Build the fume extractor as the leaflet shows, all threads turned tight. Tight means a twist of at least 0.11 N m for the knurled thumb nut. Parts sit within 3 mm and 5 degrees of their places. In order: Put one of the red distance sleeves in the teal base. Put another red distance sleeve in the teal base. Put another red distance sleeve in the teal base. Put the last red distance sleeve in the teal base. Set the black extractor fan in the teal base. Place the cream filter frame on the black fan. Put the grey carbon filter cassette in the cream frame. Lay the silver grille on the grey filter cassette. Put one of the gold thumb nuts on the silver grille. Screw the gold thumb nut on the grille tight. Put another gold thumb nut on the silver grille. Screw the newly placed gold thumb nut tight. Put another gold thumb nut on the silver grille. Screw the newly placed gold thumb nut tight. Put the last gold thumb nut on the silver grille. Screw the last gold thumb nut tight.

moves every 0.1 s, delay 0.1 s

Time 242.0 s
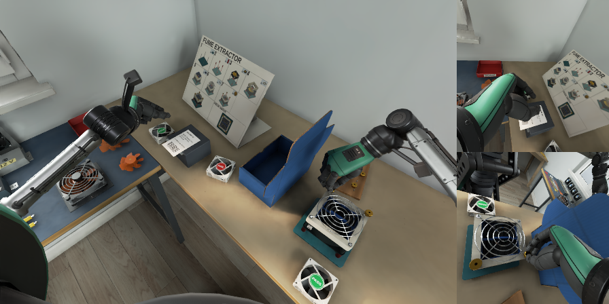C549 R569632333498600500401498486003t515538624i524556625m506556625r490540566l479539559e593577259 L451602376557564551567499426007t515469624i515437625m507456574r490460566l479461560e395584261 E515548

R501505496499563500500t500499500
R500505497500563500500
R499505498500562500500t503497501
R498504498499561501500t504496502e496517461
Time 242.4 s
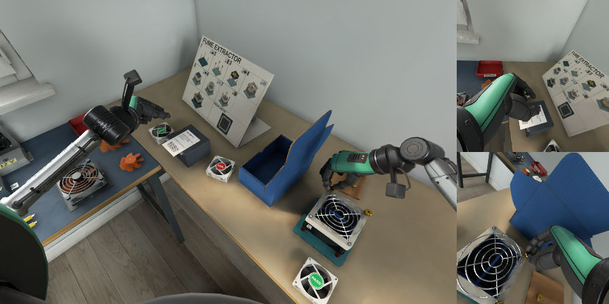C548 R569632333500600500424500565002t512540623i524556625m506557626r490540566l479539559e599584240 L451602376557564551567499426007t515469624i515437625m507456574r490460566l479461560e394584262 E515548

R497504498500561501500t505496502m500499500e483522471
R497504498500561501500e470527482
R497502499500562500500t506495502
R497498499500537500500m500498499
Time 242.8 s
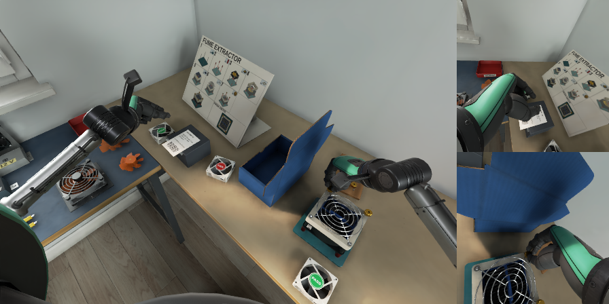C548 R569632333499600500499500600002t513539624i524556625m506557626r490540566l479539559e594592228 L451602376557564551567499426007t515469624i515437625m507456574r490460566l479461560e394584262 E515548

R497494499500491500500t506495501
R499492500500454500500
R501493499501441500500t498501499m500495498
R503496500501440501500t497502500m500499500
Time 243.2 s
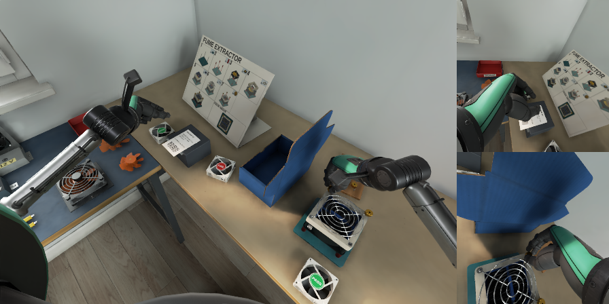C548 R568630333500600499480501598006t519535625i524556625m506556625r490540566l479539559e594592228 L451602376557564551567499426007t515469624i515437625m507456574r490460566l479461560e395584262 E515548

R502498501501440501500t497502499e512482528
R501498502501440501500
R499499502501438502500t499501500m500501500
R500500502500437501500
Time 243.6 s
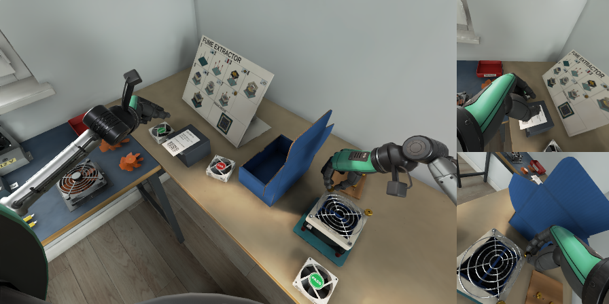C548 R569630333500600500413500550004t515537624i524556625m506556625r490540566l479539559e600583239 L451601376557564551567499426007t515469624i515437625m507456574r490460566l479461560e394584262 E515548

R500504501500437501500
R500507501500455500500
R500507500500501500500
R500506498499542499500
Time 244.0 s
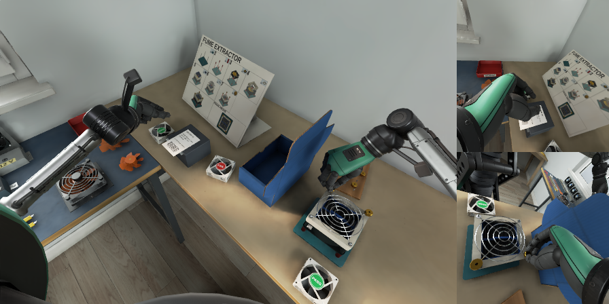C548 R569631333499600500402499481004t515537625i524556625m506556625r490540566l479539559e593576259 L451602376557564551567499426007t515469624i515437625m507456574r490460566l479461560e394584261 E515548

R501505496499561500500
R501505497500563500500t501499500
R500504498500561501500t503499500
R498504498500559501500t504498500
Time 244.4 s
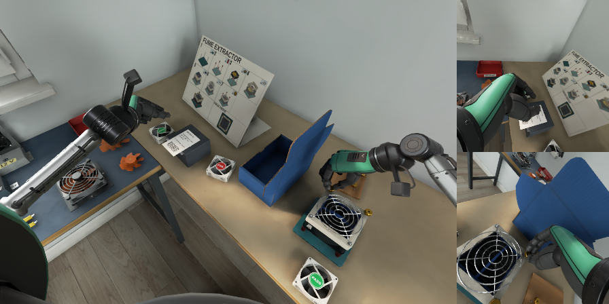C548 R569632333500600500419500558003t512539624i524556625m506558626r490540566l479539559e599583242 L451601376557564551567499426007t515469624i515437625m507456574r490460566l479461560e394584262 E515548

R498504498500558501500m500498500e492516468
R497504498500558500500t505497501e479523478
R497502499500560500500e466528489
R497500499500557501500m500498499
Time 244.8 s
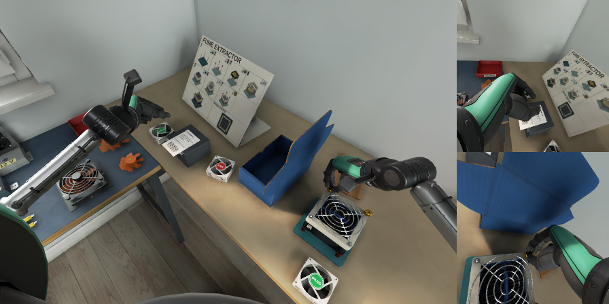C548 R569632333500600500486500599003t513538623i524556625m506557626r490540566l479539559e597589229 L451601376557564551567499426007t515469624i515437625m507456574r490460566l479461560e394584262 E515548

R497496499500519501500t505497502
R498492499500473500500
R500492499501446500500t500501500m500495498
R502495499501441501500t498502499
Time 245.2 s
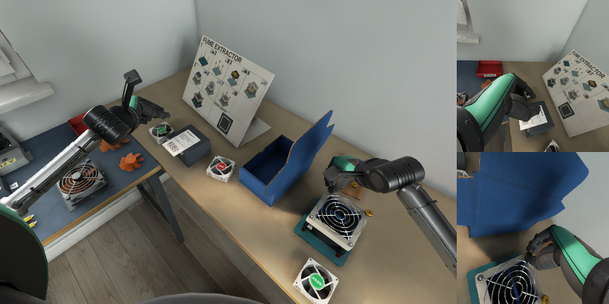C548 R568630332500600499492501600006t518535625i524556625m506557626r490540566l479539559e593593228 L451602376557564551567499426007t515469624i515437625m507456574r490460566l479461560e395584262 E515548

R503497500501441501500t497502499m499500500e519478522
R502497501501440501500m500501501
R500498502501439501500
R500498503501438501500m500501500
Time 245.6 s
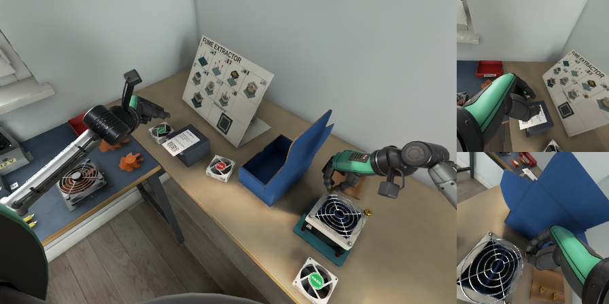C548 R569630332500600499420500561003t515537624i524556625m506556625r490540566l479539559e601583236 L451601376557564551567499426007t515469624i515437625m507456574r490460566l479461560e394584262 E515548

R500502502500437501500
R500506501500438501500
R500507500500472501500
R500506500500520500500
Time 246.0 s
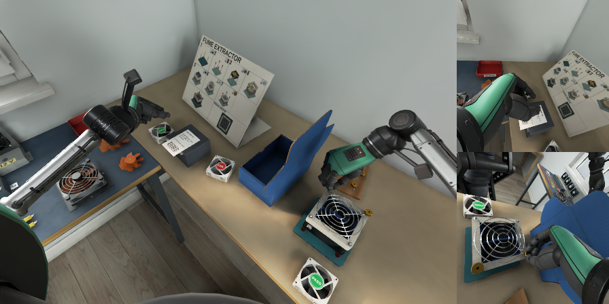C548 R569631333498600500402498481003t515537624i524556625m506556625r490540566l479539559e594577257 L451601376557564551567499426007t515469624i515437625m507456574r490460566l479461560e394584262 E515548

R501505498499552499500
R501505496499562500500
R500505497500563500500t502498501
R498505498500562500500e503517451
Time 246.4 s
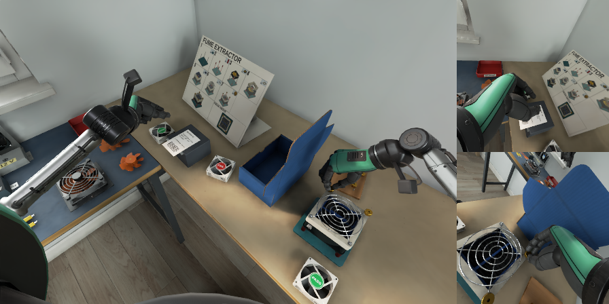C548 R569632333499600500412499547002t512540623i524556625m506557625r490540566l479539559e599581246 L451601376557564551567499426007t515469624i515437625m507456574r490460566l479461560e394584262 E515548

R497505498500561501500t504496502e488523460
R497505498500561501500t505496502m501499500e477527470
R497505498500561500500e467530482
R497505499500562500500t506496502
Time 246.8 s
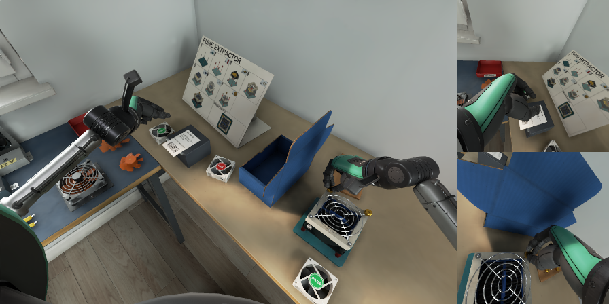C548 R569632333499600500478500598002t512539624i524556625m506557626r490540566l479539559e596590229 L451602376557564551567499426007t515469624i515437625m507456574r490460566l479461560e394584262 E515548

R497504499500551501500t507495501m500498499
R497504499500528501500
R497504500500509500500t507494501
Ri499500500m500497499
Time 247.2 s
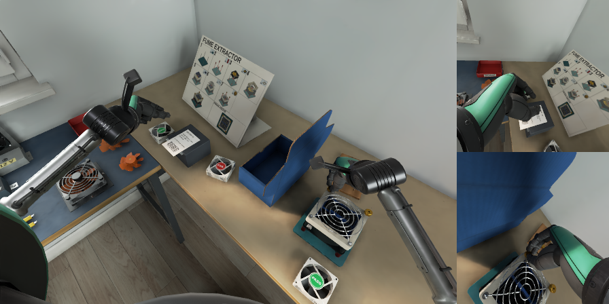C548 R569632333499600500534500594003t514539624i524556625m507558626r490540566l479539559e583598229 L451601376557564551567499426007t515469624i515437625m507456574r490460566l479461560e394584262 E515548

R497504499
Rt505495502
Rm499497499
R497501499t505494502i500499500
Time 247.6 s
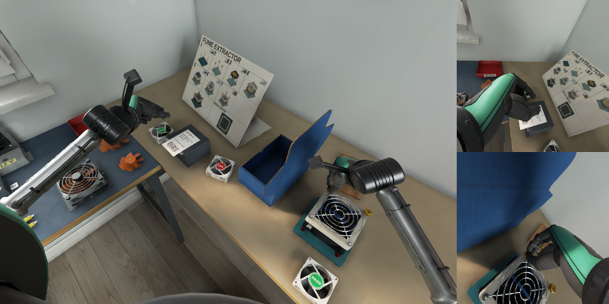C548 R569632333499600500534500594004t515538624i523557626m507557626r490540566l479539559e582599229 L451601376557564551567499426007t515469624i515437625m507456574r490460566l479461560e394584262 E515548

R497497499
R498494499500485500500t503495501m500497498
R499493500500460500500t497502500m500496498
R500493499501444501500t495504499i501500500m500495497
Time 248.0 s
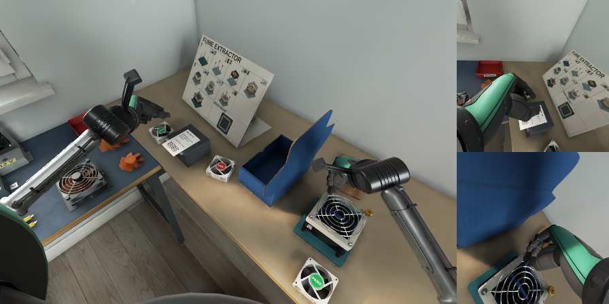C548 R569631332500600499520501598009t520532626i523556626m506558626r490540566l479539559e584598228 L451602376557564551567499426007t515469624i515437625m507456574r490460566l479461560e394584262 E515548

R502496499501440501500t496504499m500499500
R502498500501440501500m501502501
R502498502501440501500e511481530
R502498502500440501500
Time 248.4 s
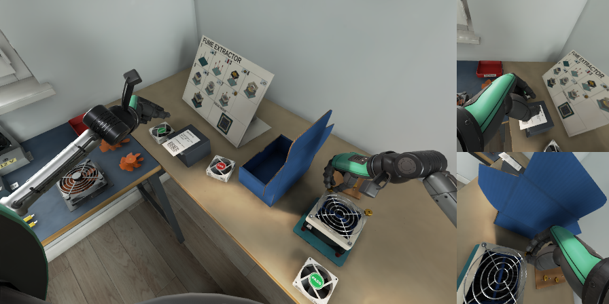C548 R569630332500600499440501580004t516537625i524556626m506555625r490540566l479539559e599587232 L451601376557564551567500426007t515469624i515437625m507456574r490460566l479461560e394584262 E515548

R500499502500438501500
R500501502500437501500
R499505501500437501500
R500507501500459501500
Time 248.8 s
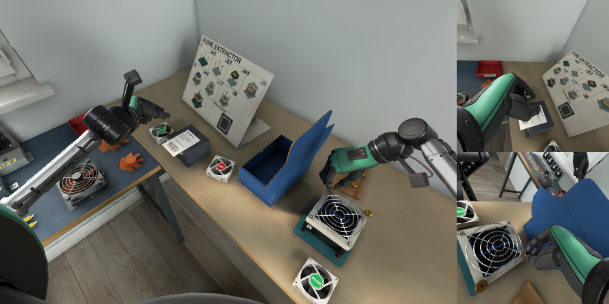C548 R569630333499600500400499505004t516537625i524556626m507556625r490540566l479539559e597580250 L451602376557564551567499426007t515469624i515437625m507456574r490460566l479461560e394584262 E515548

R500507500500506500500
R501506498499545499500
R502506497499561499500
R502506497499563500500t500501500m499502502
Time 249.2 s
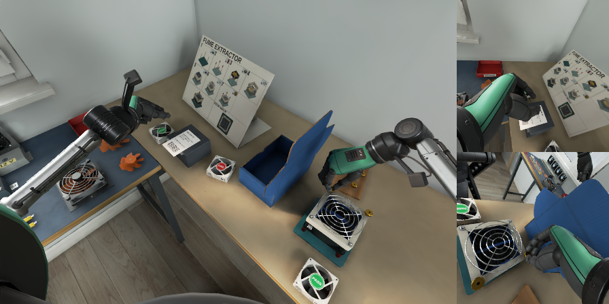C548 R569632333499600500402499520004t515536625i524556626m507555624r490540566l479539559e596580252 L451602376557564551567499426007t515469624i515437625m507456574r490460566l479461560e395584262 E515548

R501506497499562500500
R500506497499562500500m500502502
R499506498499561500500e488520468
R498505498500561500500e473527478
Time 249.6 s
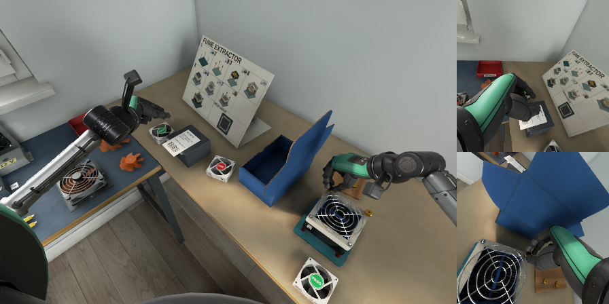C548 R569632333499600500452500588003t514537625i524556626m506555624r490540566l479539559e600586233 L451602376557564551567499426007t515469624i515437625m507456574r490460566l479461560e395584262 E515548

R498504498500562500500t501501499m500503503
R498501498500549501500
R499496499499506501500
R500494499499463500500t500499500m501502502
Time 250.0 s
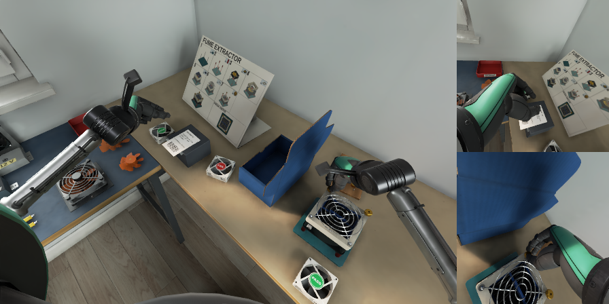C548 R569631333498600500521500598003t515538624i524556626m506557626r490540566l479539559e588596228 L451602376557564551567499426007t515469624i515437625m507456574r490460566l479461560e395584262 E515548

R502495500500443500500m501501501
R503497500501440500500m500499499
R502498501501440501500m500498498e516479525
R501498501501440501500
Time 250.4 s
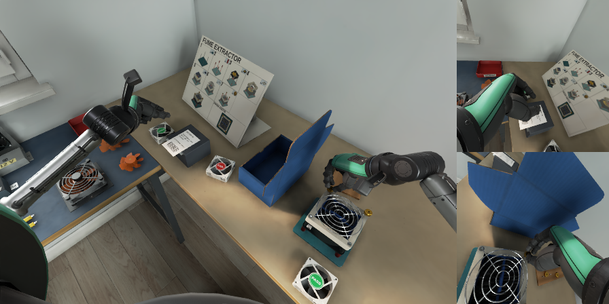C548 R569630332500600499447501585004t515537624i524556626m506557626r490540566l479539559e599587231 L451601376557564551567500426007t515469624i515437625m507456574r490460566l479461560e394584262 E515548

R500498502501439502500
R500499502501438501500
R500503502500437501500
R500507501500444500500
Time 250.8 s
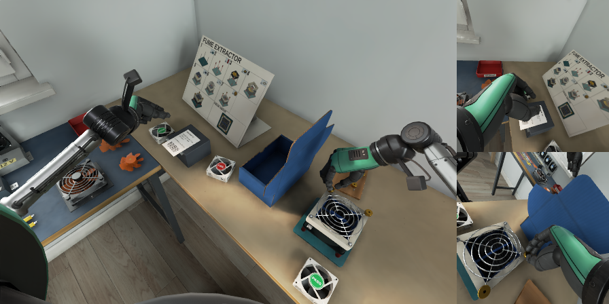C548 R569630333499600501401499515004t515537624i524556626m507556625r490540566l479539559e598581247 L451602376557564551567499426007t515469624i515437625m507456574r490460566l479461560e394584262 E515548

R499507500500486500500
R499506499499532500500
R501506497499557500500
R502505497499563500500i500501500m500503502
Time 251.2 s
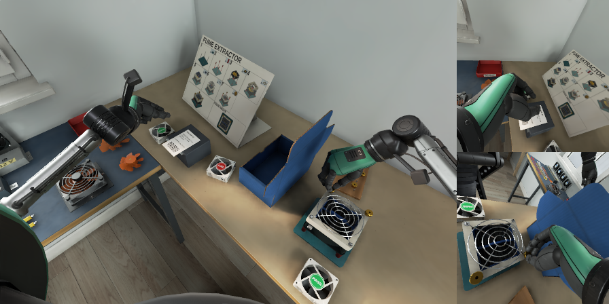C548 R569632333499600500401499512003t514537624i524555625m506554624r490540566l479539559e596579254 L451602376557564551567499426007t515469624i515437625m507456574r490460566l479461560e395584262 E515548

R501505497499562500500t501501501
R500506498499560500500
R499506498499558500500t501500501m500502503e495516465
R499506498499558500500m500503503e483522474
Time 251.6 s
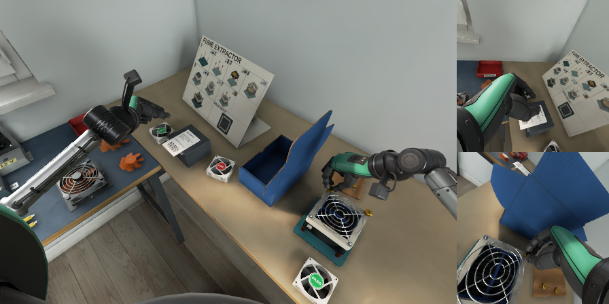C548 R569632333499600500443500582003t514538625i524556625m506556624r490540566l479539559e601585235 L451602376557564551567499426007t515469624i515437625m507456574r490460566l479461560e395584262 E515548

R498505498499559500500t502499500e470527484
R498504498499561500500
R498499499500533501500
R499495499500486500500m500503503
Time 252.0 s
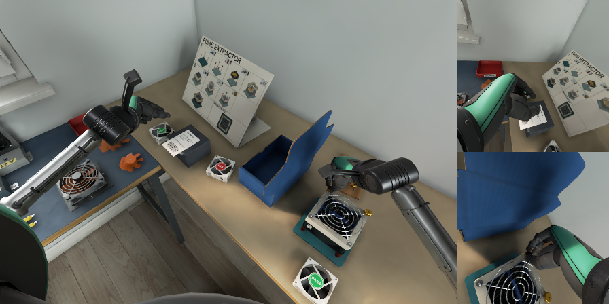C548 R569632333499600500520501598004t516537625i524556625m506556625r490540566l479539559e590594228 L451602376557564551567499426007t515469624i515437625m507456574r490460566l479461560e394584262 E515548

R501494499500452500500t499500500
R503495500501441500500m500501500
R503497500501440501500m500498498e523476518
R502498501501440501500
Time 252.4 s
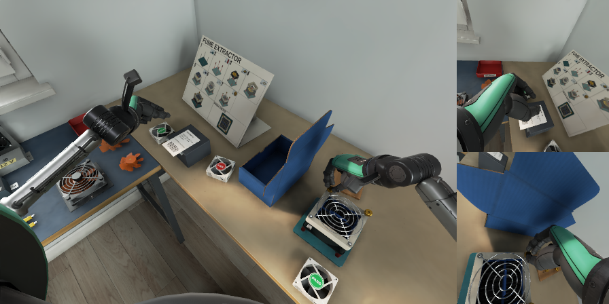C548 R569630332500600499458501591005t515537625i524556625m506558627r490540566l479539559e598588230 L451602376557564551567499426007t515469624i515437625m507456574r490460566l479461560e394584262 E515548

R500498502501440501500
R499498502500438501500
R500500501500437501500
R500505501500437501500
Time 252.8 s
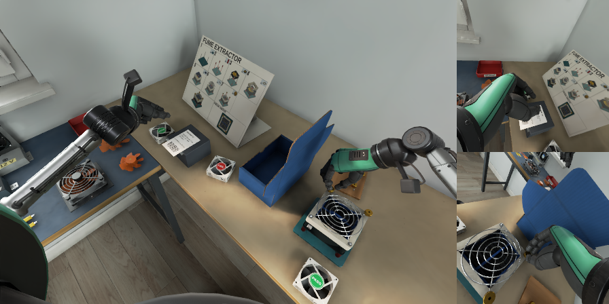C548 R569630333500600500404500527004t515537625i524556625m506557626r490540566l479539559e600581244 L451602376557564551567499426007t515469624i515437625m507456574r490460566l479461560e395584262 E515548

R500508501500459501500
R499507500500505500500
R500506498499544499500
R501506497499561499500
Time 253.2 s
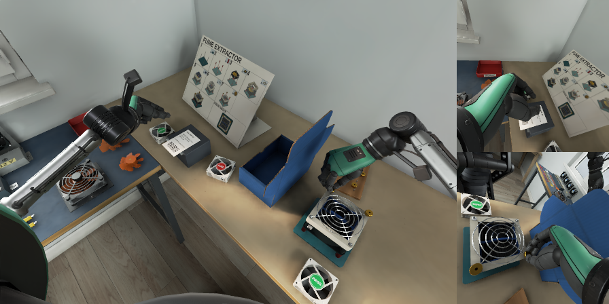C548 R569632333499600501400499499004t515537625i524556625m506555624r490540566l479539559e595577257 L451602376557564551567499426007t515469624i515437625m507456574r490460566l479461560e395584261 E515548

R502506497499564500500
R501506498499563500500m501502502e508516450
R499506498499561501500m501502502e492522458
R498506498499561501500t501501499e480527467
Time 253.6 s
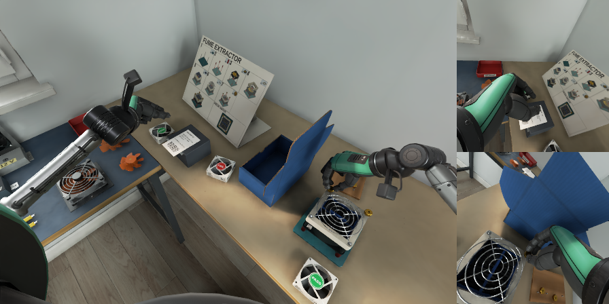C548 R569632333500600500435500576004t514537625i524556625m506555624r490540566l479539559e601584237 L451602376557564551567499426007t515469624i515437625m507456574r490460566l479461560e394584262 E515548

R498506497499561500500m500503503e469529478
R498506498499562500500t502501500
R498506498499556500500t502500500m500503503
R498506498500535500500t501499500
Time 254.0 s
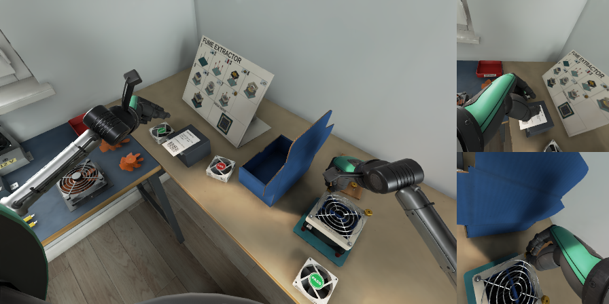C548 R569632334499600500514500599003t515538624i524556625m506555624r490540566l479539559e590595228 L451601376557564551567499426007t515469624i515437625m507456574r490460566l479461560e394584262 E515548

R498506498500514500500t500499500
R499506498m501503503
hold
R499504498
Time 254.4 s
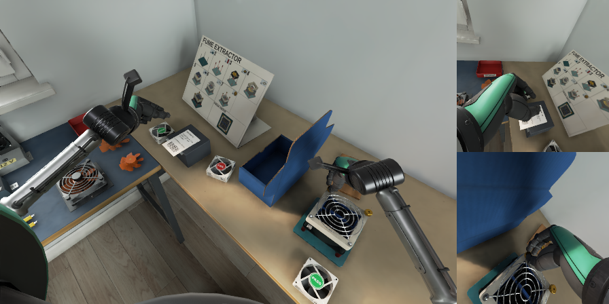C548 R569632333500600501533499594004t516537624i524556625m506556625r490540566l479539559e582599228 L451602376557564551567499426007t515469624i515437625m507456574r490460566l479461560e394584262 E515548

R498500498m500504503
R498497499499493501500
R499495499499471501500
R501495500500450500500m500502501
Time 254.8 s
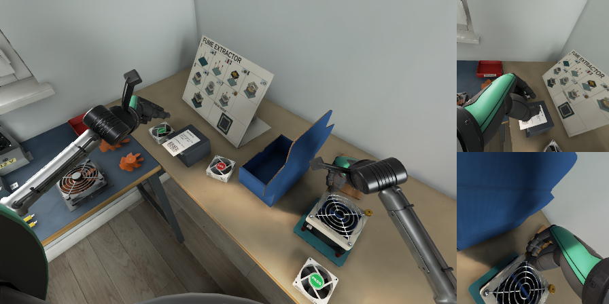C548 R568631333499600499526501597005t516537624i524556625m506558627r490540566l479539559e583598228 L451602376557564551567499426007t515469624i515437625m507456574r490460566l479461560e395584262 E515548

R503496500501441500500m500499499
R503498500501440501500m500497498
R502498501500440502500e517479526
R501498502500440502500
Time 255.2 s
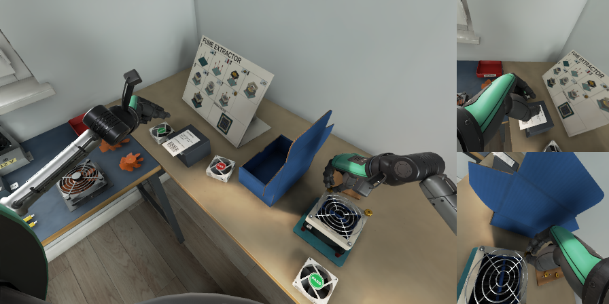C548 R569630332500600499447501585005t515537624i524556625m506557626r490540566l479539559e598588231 L451601376557564551567499426007t515469624i515437625m507456574r490460566l479461560e394584262 E515548

R499498502501439501500
R500499502501438501500
R500503501500437501500
R500507501500445501500
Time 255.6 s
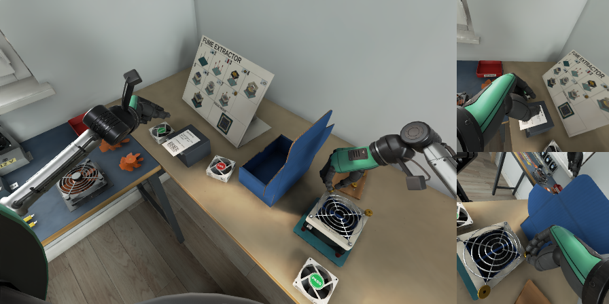C548 R569630333499600500401499514004t515537624i524556625m507557626r490540566l479539559e598581247 L451601376557564551567499426007t515469624i515437625m507456574r490460566l479461560e394584262 E515548

R499507500500486500500
R500506499499531499500
R501506497499557499500
R502506497499563500500
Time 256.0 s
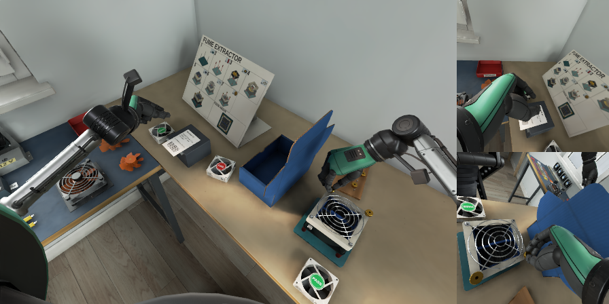C548 R569632333499600500401499511003t515537624i524556625m506555624r490540566l479539559e595579254 L451602376557564551567499426007t515469624i515437625m507456574r490460566l479461560e395584262 E515548

R502505497499563500500m500503502
R501506498499562500500
R499506498499561500500e492518463
R499506498500561500500e478524474
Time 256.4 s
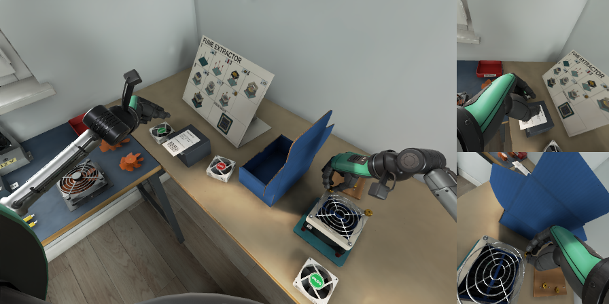C548 R569632333499600500445500583004t515537624i524556625m506556624r490540566l479539559e600586234 L451602376557564551567499426007t515469624i515437625m507456574r490460566l479461560e395584262 E515548

R498504498500562500500
R498502498500560500500
R499498498500524500500t500500501m500502503
R500494498499477500500
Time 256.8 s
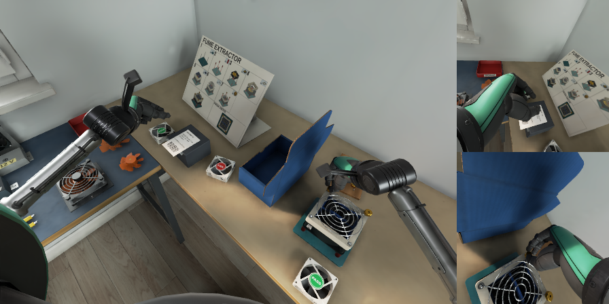C548 R568632333499600500522500598004t515537624i524556625m506557625r490540566l479539559e588596228 L451602376557564551567499426007t515469624i515437625m507456574r490460566l479461560e394584262 E515548

R502493499500448500500
R503495500501441501500m500500499
R503497501501440501500t500500499m500499498e521477521
R502498502501440501500m500499498
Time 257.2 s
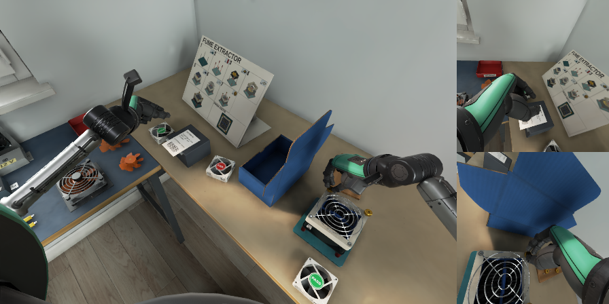C548 R568630332500600499454501589005t515537625i524556625m506558626r490540566l479539559e598588230 L451601376557564551567500426007t515469624i515437625m507456574r490460566l479461560e394584262 E515548

R500498502501439501500
R500498502501438501500
R499501501500437501500
R500506501500437501500
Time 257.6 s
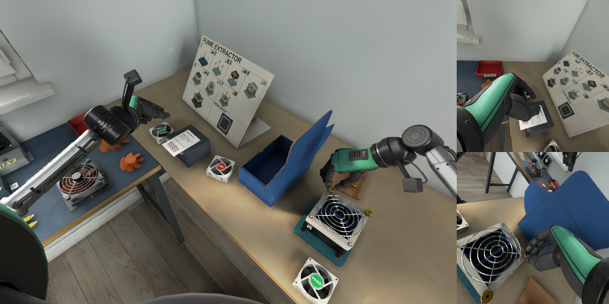C548 R569630333499600500403499523004t515537624i524556625m506557625r490540566l479539559e599581245 L451602376557564551567499426007t515469624i515437625m507456574r490460566l479461560e395584262 E515548

R500507501500468500500
R499506500500516500500
R500505498499550499500
R501504497499562500500
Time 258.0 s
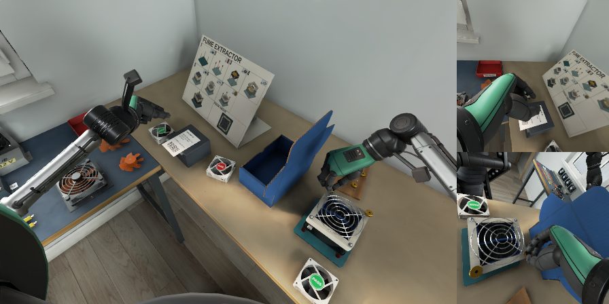C549 R569632333499600500400499503004t514537624i524555625m506557625r490540566l479539559e595578256 L451602376557564551567499426007t515469624i515437625m507456574r490460566l479461560e395584261 E515548

R500504498500562500500
R499504498500560500500t502500501i500502501m500499500
R499504499500559500500m500498500e499515461
R498504499500558500500m500497500e488519471
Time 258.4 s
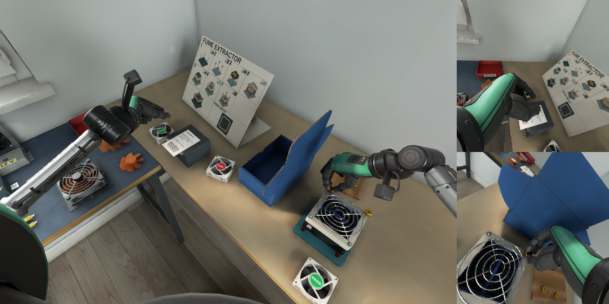C548 R569632333500600499437500577004t514537624i524555625m506558625r490540566l479539559e600585236 L451602376557564551567499426007t515469624i515437625m507456574r490460566l479461560e394584262 E515548

R498503499500558500500t503500501i500503501e475525481
R498502499500561500500
R498499500500549500500t503500500m500496499
R498495500500505500500t503500500
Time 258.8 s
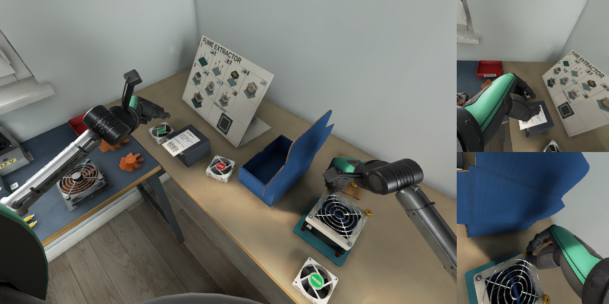C548 R569632333499600499514501599005t514538625i523557626m506559627r490540566l479539559e592593228 L451601376557564551567499426007t515469624i515437625m507456574r490460566l479461560e394584262 E515548

R499492499500462500500t503500500m500495498
R501493499501443500500t500500499i500499499
R503495499501440501500t499500499m500497498
R503498500501440501500t498500500m500501500
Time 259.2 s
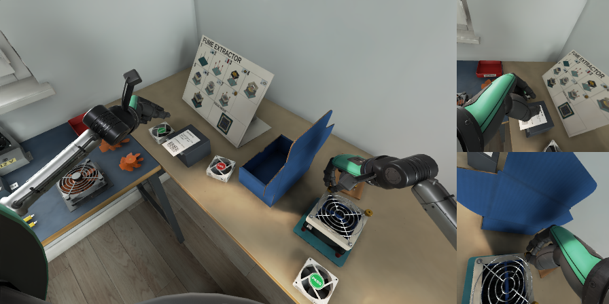C548 R568630332500600499466501594003t517538624i523557625m506554625r490540566l479539559e597589229 L451601376557564551567499426007t515469624i515437625m507456574r490460566l479461560e394584262 E515548

R501498502501440501500m500502500e502486535
R500498502501439501500
R499499502501437501500m500501501
R500503502500437501500
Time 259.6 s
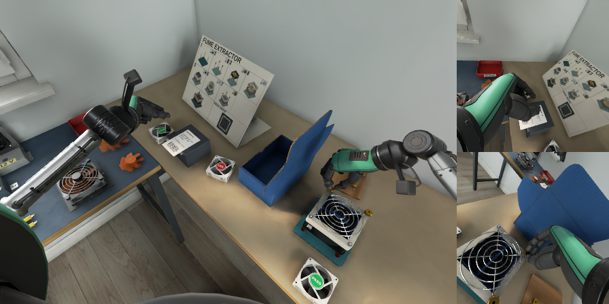C548 R569630333500600500407500536004t515537625i524557625m506556625r490540566l479539559e600582242 L451602376557564551567499426007t515469624i515437625m507456574r490460566l479461560e394584262 E515548

R500507501500445501500
R499507500500486500500
R500506499499531499500
R501506498499557499500m500502501
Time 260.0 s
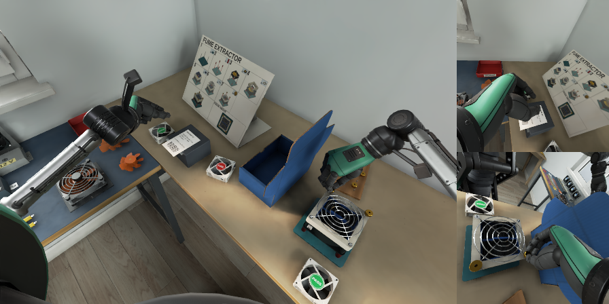C549 R569632333499600501400499491003t515537625i524557625m506555624r490540566l479539559e594577258 L451602376557564551567499426007t515469624i515437625m507456574r490460566l479461560e395584261 E515548

R502506497499563500500
R502505498500563500500m500503501
R501506498499562500500t502499500e499519454
R500506499499561500500m500501502e485524463
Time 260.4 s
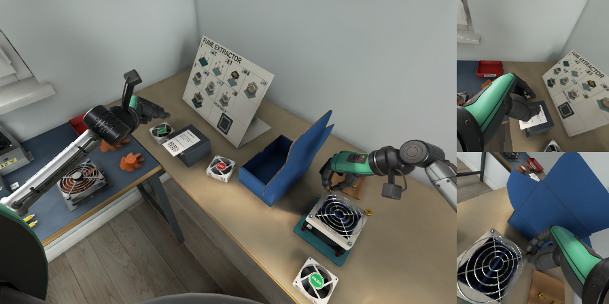C548 R569632333500600500428500569004t514538624i524557625m506557624r490540566l479539559e600584239 L451601376557564551567499426007t515469624i515437625m507456574r490460566l479461560e395584262 E515548

R500505499500561500500e474527473
R500505499500562500500t502499500
R501506499499562500500
R501505498499545500500
